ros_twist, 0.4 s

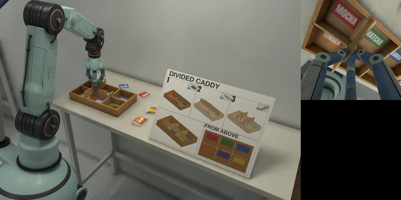R 363 120 932, -4 4 -100, 20 -98 -5, 0, tips 0 -11 147, 4 5 144, -6 4 146. Base. Camera -459 -827 1647, 67 50 -55, 60 -80 1

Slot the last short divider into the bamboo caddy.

twist: {linear: {x: -0.002, y: 0.001, z: -0.011}, angular: {x: 0.00, y: -0.05, z: 0.00}}
gripper: {position: 0.017}
thumb: {thumb_x: 0.000, thumb_y: 0.000, thumb_z: 0.000}
index: {index_x: 0.000, index_y: 0.000, index_z: 0.000}
middle: {middle_x: 0.000, middle_y: 0.000, middle_z: 0.000}
cmd_vel: {linear: {x: 0.000, y: 0.000}, angular: {z: 0.000}}
